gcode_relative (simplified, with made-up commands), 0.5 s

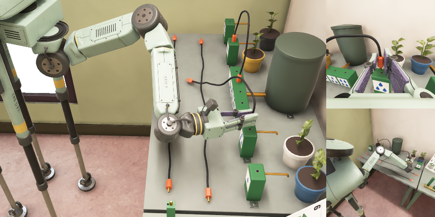R 910 -68 157, 84 55 -5, 54 -84 -7, 16. Base. Camera 939 -894 905, -25 70 -67, 95 33 -1

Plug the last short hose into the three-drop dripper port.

G91 G1 X0.6 Y-0.2 Z-1.7 A-0.2 B-0.3 C-0.1 S0.3
